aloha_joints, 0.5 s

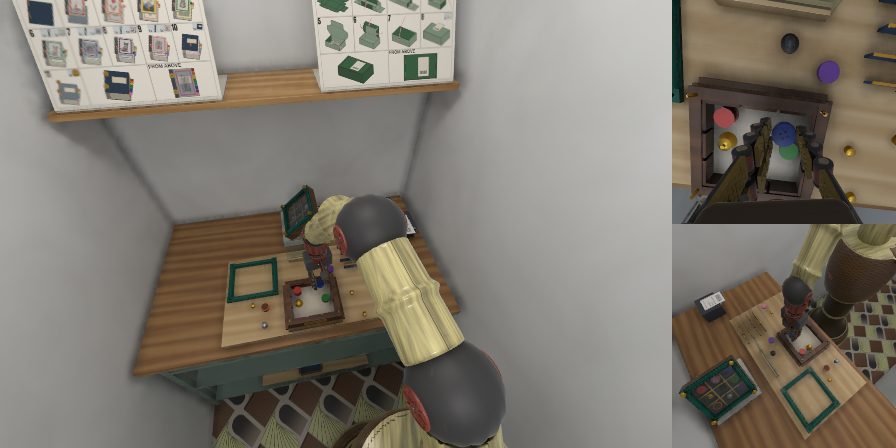R joints -31 36 27 81 0 36 3, 574 325 90, 0 0 -100, 47 -88 0, 31. Torso joints 338. Base. Camera 56 204 989, 67 8 -74, 12 -99 0
[-0.540, 0.626, 0.464, 1.414, -0.004, 0.633, 0.054, 0.24, 0.338, 0.000, 0.000, 0.000]

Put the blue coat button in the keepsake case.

[-0.537, 0.624, 0.469, 1.420, 0.005, 0.623, 0.048, 0.19, 0.338, 0.000, 0.000, 0.000]
